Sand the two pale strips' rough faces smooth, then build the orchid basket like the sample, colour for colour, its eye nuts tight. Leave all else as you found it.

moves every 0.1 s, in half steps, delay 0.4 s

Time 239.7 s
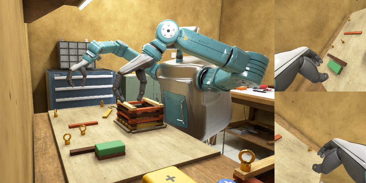C511 R422541522499600500408500461034t515522624i521571625m504572626e471491600 L494534407500600500600500510038t515480624i521427625m504427626e586511408

R554554588500454498500 L405538577500532502500e404514544
R544570571500456498500 L410554574500532500500e409524550
R533580552500460498500 L417568568500532500500
R518572531500468498500 L435582553500530502500
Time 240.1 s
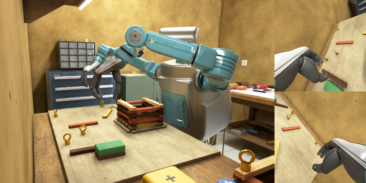C511 R435545543499600500427499432034t515522624i521571625m504572626e476504628 L473536425501600500599499486038t515480624i521427625m504427626e565508414

R507556514502476498500 L453592539500528502500
R503530503 L473582521500522502500
R502510500500496500500 L488562510502516500500
L498534502500508500500
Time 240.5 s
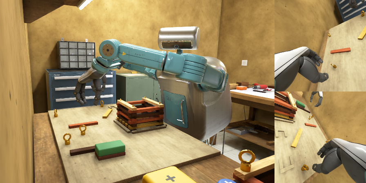C511 R444558558499600499452499412034t515522624i521571625m504572626e486519644 L454547440501600500593499463038t515480624i521427625m504427626e545513424

L500512500
hold
hold
R500516500
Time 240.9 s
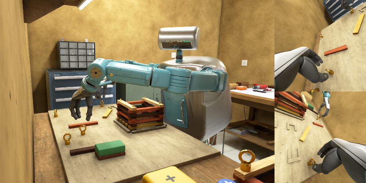C511 R445565559500600500462500408034t515522624i521571625m504572626e487522646 L447564446500600500585500448038t515480624i521427625m504427626e537523430

R500534498
R500542498
R502542498
R502540500
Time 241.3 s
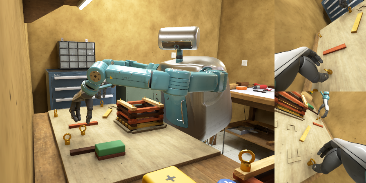C511 R445565559500600500462500408034t515522624i521571625m504572626e487522646 L447566446500600500585500447038t515480624i521427625m504427626e536524430

R502534500t500502500i500498500m500497500
R500520500t500508500i500492500m500491500
R500510500t500511500i500488500m500487500
Rt500511500i500489500m500492500
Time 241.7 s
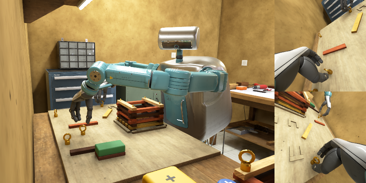C511 R446573559500600500462500408034t515522624i521571625m504572626e487523646 L447565446500600500585500447038t515480624i521427625m504427626e536524430

R500502500t500503500i500494500m500494500
R500502500i500499500m500499500
Rt501505498i500496498m500498499
Rt502511496i500493497m500497498
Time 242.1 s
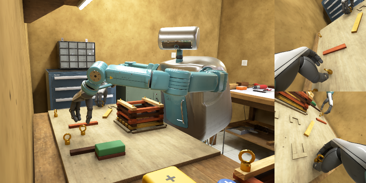C511 R446578559500600500462500408020t515529624i521564626m504563626e486524646 L447565446500600500585500447038t515480624i521427625m504427626e536524430

Rt502514496i500491497m500496498
R500496500500498498500t501512496
R500474498500492498500i499491497m501496498
R501446494500482500500t501511497m501495498
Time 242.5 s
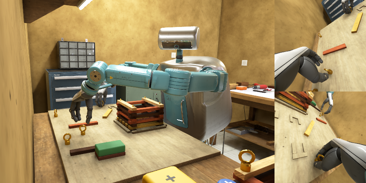C511 R446579559500600500462500408012t515532624i521560626m504559625e486525646 L447565446500600500585500447038t515480624i521427625m504427626e536524430

R508420483502464502500i499491497
R518404467502448500500e473454465
R529402441500440500500e459440446
R540414421498436500500e452440430
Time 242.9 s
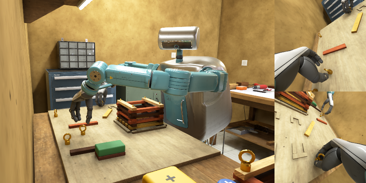C511 R446577559501600500464500407009t516535623i521559625m504558625e486524645 L447565446500600500585500447038t515480624i521427625m504427626e536524430

R547434406500436500500e448444413
R549448398500436500500e449448399
R554462393500436498500e450460384
R555472391500436498500e455474378
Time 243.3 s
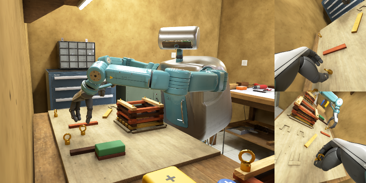C511 R449558552500600500497500400009t516534624i521558625m504557625e481515639 L447565446500600500585500447038t515480624i521427625m504427626e536524430

R555480389498436500500e465480369
R556486387498436500500e476486359 Le500496500
R556492387500436500500e488494352
R557496390500438500500e499512346
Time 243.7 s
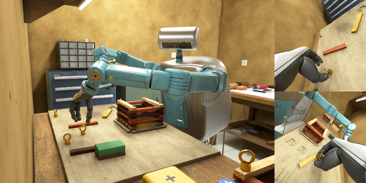C511 R460546531500600501543501410009t516534624i521558625m504557625e470505618 L447565446500600500585500447038t515480624i521427625m504427626e536524430

R553504397498442500500e510526353
R544512411498450500500
R529522445500466502500
R514528474500482502500
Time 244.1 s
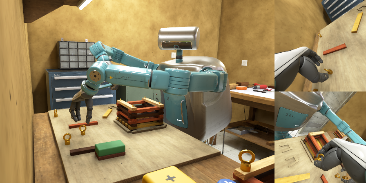C511 R472543508500600501580500440009t516534624i521558625m504557625e465502588 L447565446500600500585500447038t515480624i521427625m504427626e536523430

R502520492
hold
R500500500
R500498500500500500500
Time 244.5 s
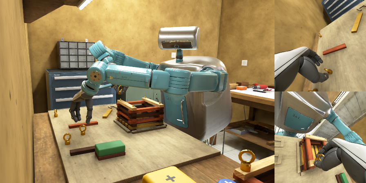C511 R481545490500600500596500472009t516534624i521558625m504557625e468507561 L447566446500600500585500447038t515480624i521427625m504427626e536524430

hold
R500500500
hold
R500504502500500498500
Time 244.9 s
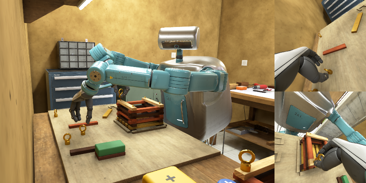C511 R481548489500600500597500475009t516534624i521558625m504557625e468508560 L447565446500600500585500447038t515480624i521427625m504427626e536524430

R499508504499500494500
R500508502
R500506500
R500506500t500512496
R500506500
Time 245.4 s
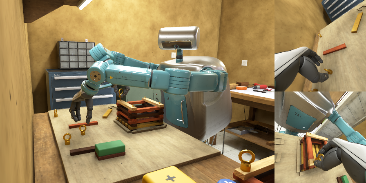C511 R481548489500600500597500475009t516534624i521558625m504557625e468508560 L447565446500600500585500447038t515480624i521427625m504427626e536524430

R500508500t500510497i499493498m500497499
R500508500t499507498i500494498
hold
R500502500
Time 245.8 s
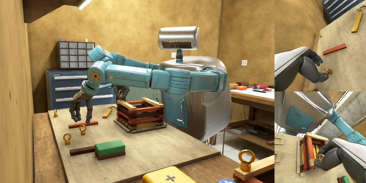C511 R481549489503600500597497475009t516534624i521558625m504557625e467510560 L447565446500600500585500447038t515480624i521427625m504427626e536524430

Ri499495498
Rt500508497
R500500500 L500504500
L500516500
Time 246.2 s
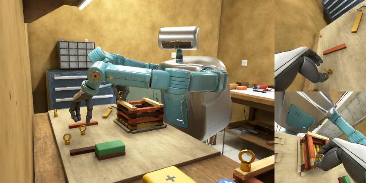C511 R481551489503600500597497475009t515534624i522558625m504557625e467511560 L447565446500600500585500447038t515480624i521427625m504427626e536524430

L500532500
L500540500
L500542500502502500500
L498540500
L500536500t500497500i500502500m500504499
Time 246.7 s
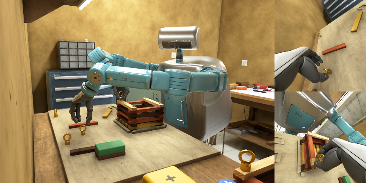C511 R481551489503600500597497475009t515534624i521558625m504557625e467511560 L447568446500600500585500447038t515480624i521427625m504427626e537524430

L500522500t500491500i500508500m500509499
L500510500t500488500i500512500m500512500
Lt500489500i500512500m500512500
L500502500t500499500i500501500m501500500
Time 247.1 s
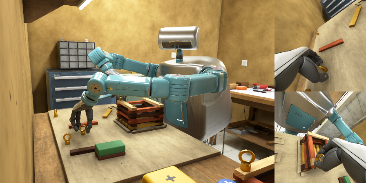C511 R481551489503600500597497475009t515534624i521558625m504557625e467511560 L447576446500600501584500446038t515480624i521427625m504427626e537529430

Lt501494498i500504499m501501499
Lt501489497i500507498m500503499
Lt501485496i500510497m500506498
hold
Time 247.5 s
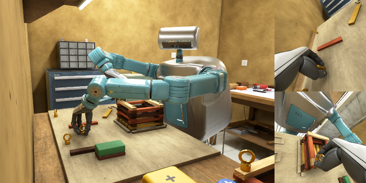C511 R481551489503600500597497475009t515534624i521558625m504557625e467511560 L447578446500600501584500446014t515469624i521439625m504440625e537531430

L500498500i499509497
L498478500500502500500m500504499
L495450497500506500500
L498418498500512500500e489456514
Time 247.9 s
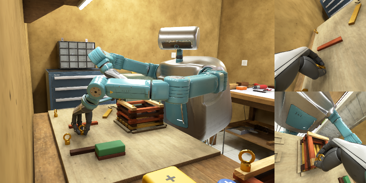C511 R481551489503600500597497475009t515534624i521558625m504557625e467511560 L447579446500600501584500446009t515464623i521440625m504440625e537531430

L512402501500518500500e496446507
L541398507500524500500
L570408517500526500500
L592428527500526500500
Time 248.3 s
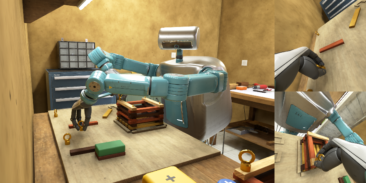C511 R481551489503600500597497475009t515534623i521558625m504557625e467511560 L446572446500600501583500444009t515465624i521440625m504441625e536529431

L605448533500524500500
L613464537500524498500e577488447
L616474540500524498500e573490455
L620482543500522498500e575498459
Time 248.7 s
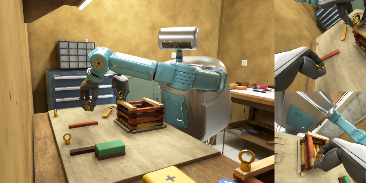C511 R481551489503600500597497475009t515534623i521558625m504557625e467511560 L456551448500600500572501430009t515465624i521440625m504441625e539519428

L620490543500520498500e573500465
L619492545502520498500e572500471
L619496545502520498500
L619500545500518498500
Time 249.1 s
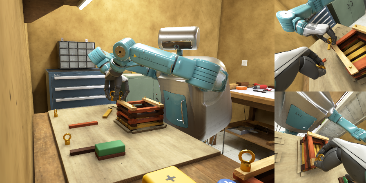C511 R481551489503600500597497475009t515534623i521558625m504557625e467511560 L480544456499600499559500419009t515465624i521440625m504441625e555516417

L615500546500518498500
L604506541501516496500
L587514533503514497500e549504492
L558524523502508498500
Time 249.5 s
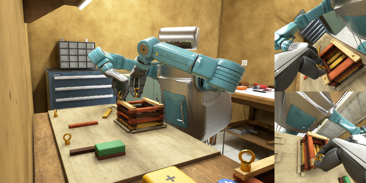C511 R481551489503600500597497475009t515534623i521558625m504557625e467511560 L505542465499600500547500412009t515465624i521440625m504441625e571516410

L530528513502504498500
L509518504500502498500
L502506502
hold
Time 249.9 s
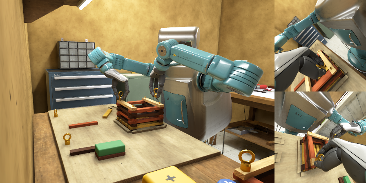C511 R481551489503600500597497475009t515534623i521558625m504557625e467511560 L525544473499600500537500407009t515465624i521440625m504441625e583518407

L500500500
hold
L500504498502500498500
L502508498
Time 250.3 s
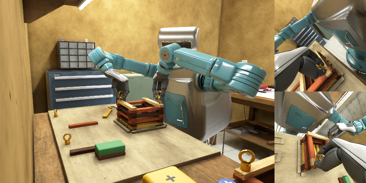C511 R481551489503600500597497475009t515534623i521558625m504557625e467511560 L527547474500600500536500407009t515465624i521440625m504441625e586519407

L502508498500500498500
L500506498
L500506500
L500506500
L500508500
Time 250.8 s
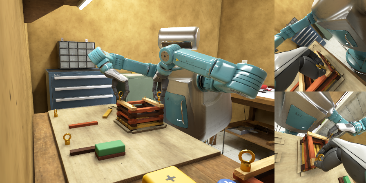C511 R481551489503600500597497475009t515534623i521558625m504557625e467511560 L528548474501600501536500407009t515465624i521440625m504441625e586520407

L500508500
L500506500
Lt501493498i500505499
Lm501503499
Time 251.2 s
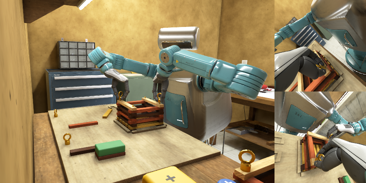C511 R481551489503600500597497475009t515534623i521558625m504557625e467511560 L528550474501600500536500407009t515465624i521440625m504441625e586520407

hold
R500500500500504500500 L500500500500504500500
R498500500500522500500e494490525 L500500498500522500500
R498500502500544500500 L501502496500544500500
R498500502500564500500i499494498m501496498 L499502496500564500500
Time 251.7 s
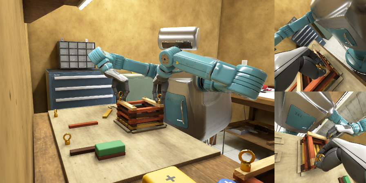C511 R481551489503600500597497475009t515534623i521558625m504557625e467511560 L528551474501600501536500407010t515465624i521440625m504441625e586521407

R498500502500576500500t502509498i499493498m501494497e490470574 L499502496500576498500t501492497i499507497m500504498
R498500502500582500500t502511497i499492497 L498502498500582500500t501491497i499508497
R500500502500584500500 L498500498498584500500t501489497i499509497m500505498e421498524
R500500502500586500500i499491497 L498500500498584500500
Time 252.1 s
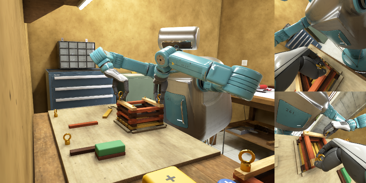C511 R481551489503600499589497455009t514534623i521558625m504558625e466509565 L528551474501600501515500401010t515465624i521440625m504441625e583522407

R500500500500586500500e540412533 L498500500498584500500t501491497i500507497m501504498
R502500500500584500500e565388510 L498500502500582500500t500493497i500505498m501502499
R502500498500582500500 L498500502500582500500t500491497i500505498e435496537
R502500498500580500500 L500500502500580500500t499492498i500505499e447472535
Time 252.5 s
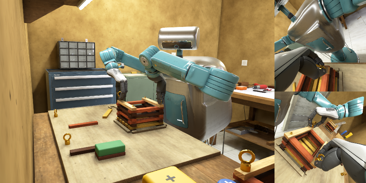C511 R482551489502600498549498413009t515535623i521558625m504558625e465501579 L527551473501600500456500410009t516465624i520440625m504441625e567523410

R502500498500578502500e638390440 L499500504500576502500m500502499e462448533
R500500498500570502500e604432447 L502500502500568502500t499491497i500506498e475444529
R500500498500560500500t502510497i500494498m500495498e553474465 L503500503500558500500t499492497e482450525
R498500498498538500500t501504499i500498499m500498499e514496483 L502500502500536500500t500496499i500502499m500501500e492462517
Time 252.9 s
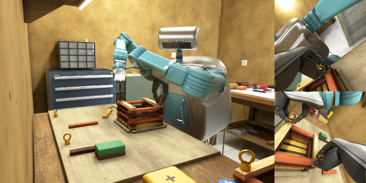C511 R482551489501600498490498400009t514534624i521558625m504558625e478480582 L527551473501600499413501451010t516466624i521440625m505441624e552523417

R498498498t500499500i500501500m500501500e492504498 L502498500t500500501i500499500m500499500
R500498500500482502500e447528525 L500498500500482502500t500501500i500498500m500498500e515474495
R502498502500454500500t500499500i500502500m500502500e402562552 L498500500500452500500t499501499i500498500m500498500
R499498504500432500500t500499500i500503500m500502500e374604562 L496500499500430500500t500501499i500497500m500497500
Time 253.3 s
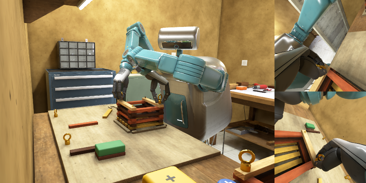C511 R482551488500600498446498416009t514533624i521557625m504558625e498465572 L527551474501600499400501496010t517466624i521441625m504442624e546513424

R497498503500420500500t500496500i500505500m500505500e373636558 L497498497500420500500t500504500i500495500m500495500
R495500505500414500500t501491500i500511500m500512499e389658537 L499498496500414500500t499509500i500490500m500491500
R493500505500410500500m500510500e423646508 L503498497500410500500m500492501
R493500503500406500500m500506500 L505498497500406500500i500496501
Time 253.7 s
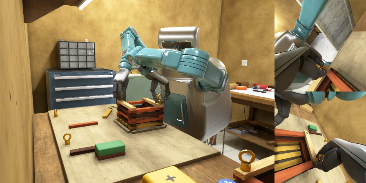C511 R482551489500600497463497407014t514531624i521560625m504560625e487471577 L527551474501600499403500476014t517468624i521438625m504439625e549508423

R498500500500402500500 L505498497500404500500t499503500
R498500498500398502500 L504500499500402500500m500499500
R498502498500398502500 L504502501502402500500
R501502496500406502500t500505500i500496500m500496500e516520409 L503502503502408500500t500495501i500506500m500505500e588502482
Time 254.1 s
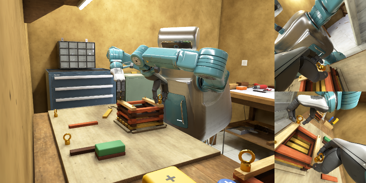C511 R481550489501600498525498403032t515523624i521570625m504571625e465501585 L527550473501600499437500423031t516476624i521429625m504430625e561508416

R505502497501420504500t500511500i500491500m500490500 L503500505500422502500t500489501i500512500m500511500
R504500499503442507500t500511500i500489500m500489500 L503498507499444504500t500489500i500512499m500512500
R502502498501472504500t500505500i500494500m500495500 L501498504502472502500t500495500m500505500
Rt501503499 Lt500495500m500501500
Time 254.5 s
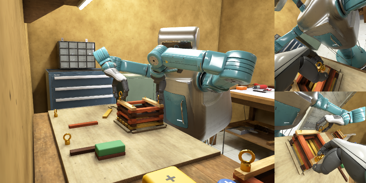C511 R481550489503600499583497444034t515523624i521571625m504571625e462515572 L528550473502600500503500400033t515478624i521429626m504429625e580510409

Rt501508497i500496498m500499499 Lt500497499i500502499m500502499
R500500500502500502500t501506498i500497498 Lt500494498i499504499m500503499
Rt500503499i500497499
L500500500t501493498i499504499
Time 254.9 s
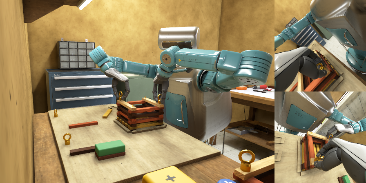C511 R481550489501600500597499475014t515532624i521561625m504562625e466516559 L528550474500600500536500407013t515468625i521441625m504439626e591510408

R500498500500510500500 L500500500500510500500t501491497i500506498m500503498
R498500502500532500500t500504499 L500500498498530500500
R498500502500554500500e484490556 L499500496498552500500t501490497i500507498m500505499
R497500503500570500500i499496499 L499500496500570500500m500505499
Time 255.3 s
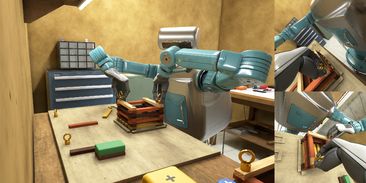C511 R481550489500600500597500475012t515534623i521561625m504561624e466516559 L528550474500600501536501407011t515467624i521442625m504440625e591510408

R498498502498578500500t501505499i499495499m500498500 L499500496500580500500t499491498e428494509
R498500502498582500500t501506498i499494498m500497499e493468570 L499500496500584500500
R500500502498584500500t501507498i499493498 L498500498500584500500
R500498500500586500500t502508498i499492497m500496498 L498500498500582500500t499493498
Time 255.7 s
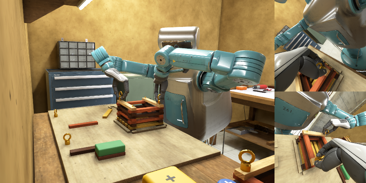C511 R481550489500600501586501450012t515534623i521561625m504561624e464515565 L528550473500600500509500400009t516465624i522442625m504440625e586510409

R500498500500584500500t502508498e521430535 L497500497498582500500i499505498m501504498e426496529
R500498500500584502500 L496500499498582500500t499494498
R500498502498584502500 L498500500498582500500e435494535
R502498500498584500500 L500500500500582500500
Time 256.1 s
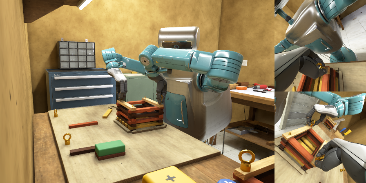C511 R481551489500600500543500410011t515536623i521561625m504561625e463509580 L528550473500600501451500413009t516465624i522443625m503440626e571510411

R500498498498578500500 L500500500500578500500t499492498
R499498496500568500500 L500500502500566500500t499490497e463486531
R498496498500550502500t501505499i500496499m500498500 L502498502500548500500t499494498i500503499m500502499e483470523
R500496498500526502500t500501500i500500501m500501500 Lt499500500i500499500m499500500e497468516
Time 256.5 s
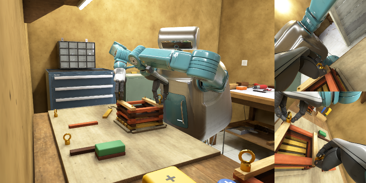C511 R482551489500600500484500401010t515536623i521561625m504561624e468494584 L527550472500600500410500456010t516466624i521443625m504441625e556509418

R500496500500496500500t500500499i500501500 L500496500500494500500t499502500i500498500m500499500e512472503
R501496504500464500500t500499500i500502500m500502500 L498498500500464502500t499502500i500497501m500498500e522478493
R499500506500438500500t500499500i500502500m500502500 L498500500498440502500t499502500i500497501m501498500
R499500506500422500500t500498500i500502500m500503500 L498500498500422500500t500503500i500496500m500497500
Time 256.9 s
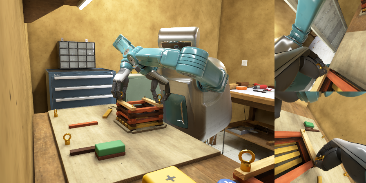C511 R482551489500600500444500417011t515535624i521561625m504561625e475484578 L527550473501600500400501498008t517466624i521445624m504441625e548507424

R499500504500414500500t500492500i500507499m500508500e446598523 L498500498500412500500t500507500i500491500m500492500
R498500502502408500500t500491500i500508499e449612499 L500500498500408500500t499509500i500489500m500490499
R493502503502406500500t500492501i500506500 L502500498500406500500m500491499
R496500499500402500500i500502501 L505500497502404500500i500495500m500497500
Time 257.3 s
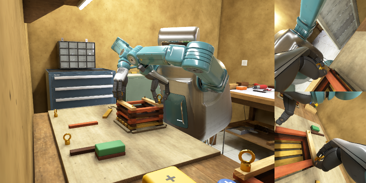C511 R482550490500600500472500404016t515533624i521564626m503564625e472487582 L527550472500600499405500468015t516469625i521441625m504437626e552503423

R497500497500400500500 L504500499502402500500m500501500
R497502497500400500500i500499500 L503502503500402500500e593502479
R501504496500404500500t501504500i500497500m501498501e515522415 L503502505500406500500t500495500i500503500m500503500
R505502497500416502500t501510500i500491500m501492501 L503500507500418500500t500489500i500508500m500508500
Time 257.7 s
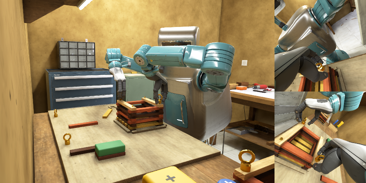C511 R481550490500600500537500407032t515524624i521572625m503571625e463507583 L527550472500600499447500415034t515477625i521430625m504427625e566504415

R505500497500434502500t500512500i500488500m500488500 L501498506500436500500t500487500i500511500m500512500
R500502498500462502500t500503500i500495500m500497500 L499500504500464500500t500495500i500510500m500511500
Rt500504499i500497499m500499499 L500500502t500495500i500505500m500501500
Rt501509497i500496498m500499499 Lt500498499i500501499m500500499
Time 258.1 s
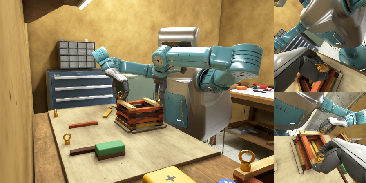C511 R481550489501600500588499453030t515525624i521570625m504570625e463517568 L528550473500600500514500401030t515475625i521431625m504430625e585505410

Rt501515495i499491497m500494498 L500500498t500494497i500503498m500501498
Lt501489496i499507497m500504498
Lt501488496i499508497m500504498
R502498500500514500500i500494498 L500498498500514500500t501489497
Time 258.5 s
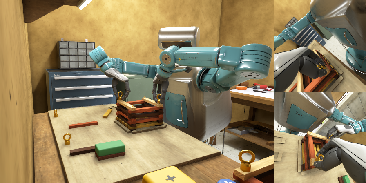C511 R481550489500600500597500475015t515532624i521561625m504563625e466518559 L528550474500600500536500407013t515466625i521439626m504438626e592505410

R500498500500536500500 L499498496500534500500m501504499
R498498500500558500500e483486558 L497498495500556500500
R498498500500574500500 L497498495500572500500t499490497i500508498e439494507
R500498500500580500500 L498500498500580500500
